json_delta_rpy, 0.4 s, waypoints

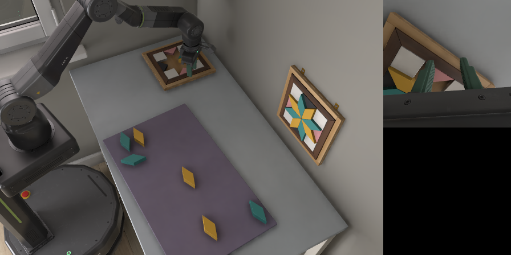R 713 -166 64, 1 0 -100, -90 -44 -1, 40. Base. Camera -61 -997 1169, 41 44 -80, 73 -68 0

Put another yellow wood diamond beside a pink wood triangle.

{"arm": {"position": {"x": -97.8, "y": -123.0, "z": -0.2}, "rotation": {"roll": -0.2, "pitch": 0.3, "yaw": -3.9}, "grip": 0.41}}
